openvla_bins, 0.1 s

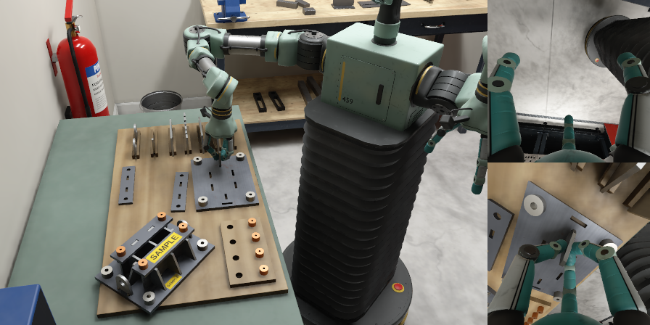R -71 -20 1437, -5 80 59, 99 -6 16, 2, tips 0 -11 145, 5 5 143, -5 5 144. L 461 -1 947, 1 80 60, -76 -39 53, 142, tips 0 82 147, 71 -41 147, -71 -41 147. Base. Camera 1753, -1 -80 -60

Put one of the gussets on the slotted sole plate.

129 129 129 128 128 128 8 128 128 128 128 128 128 128 128 128 128 128 128 128 128 128 255 128 128 128 128 128 128 128 128 128 128 128 128
